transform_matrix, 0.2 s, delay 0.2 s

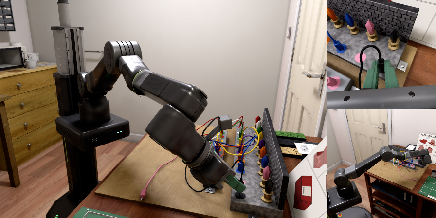R 873 -80 68, 37 64 -68, 86 -50 0, 11. Camera 1119 -547 407, -69 66 -30, 69 73 0
matrix: 0.343 0.864 0.368 0.873 0.586 -0.503 0.635 -0.080 0.734 -0.003 -0.679 0.068; gripper: 0.011

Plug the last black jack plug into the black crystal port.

matrix: 0.345 0.864 0.366 0.873 0.587 -0.503 0.634 -0.080 0.732 -0.004 -0.681 0.059; gripper: 0.000
